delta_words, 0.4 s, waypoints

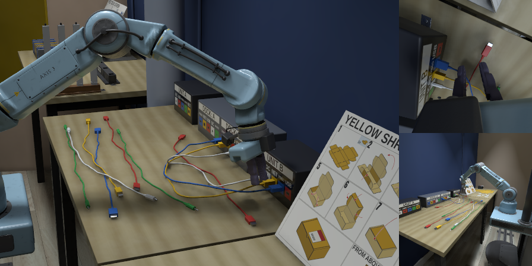R 142 515 1229, 21 97 -15, -61 0 -79, 24. Base. Camera 608, 0 32 95, 100 0 0

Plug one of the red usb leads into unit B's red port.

R left 14 down 8 near 33 cw 25
